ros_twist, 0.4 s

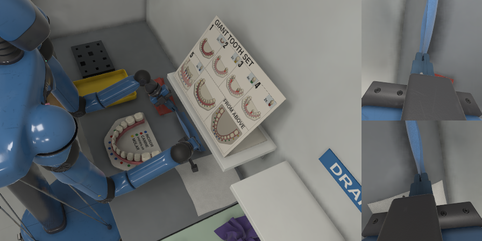R 594 -119 94, 54 44 -71, 79 2 61, 3. L 586 100 95, 58 -40 -71, -78 -3 -62, 3. Base. Camera 163 -695 1252, 30 50 -81, 92 -38 10

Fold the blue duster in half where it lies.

right_twist: {linear: {x: -0.055, y: -0.002, z: -0.051}, angular: {x: -0.02, y: 0.39, z: 0.00}}
right_gripper: {position: 0.005}
left_twist: {linear: {x: -0.055, y: -0.002, z: -0.049}, angular: {x: -0.02, y: 0.41, z: 0.00}}
left_gripper: {position: 0.005}
cmd_vel: {linear: {x: 0.000, y: 0.000}, angular: {z: 0.000}}
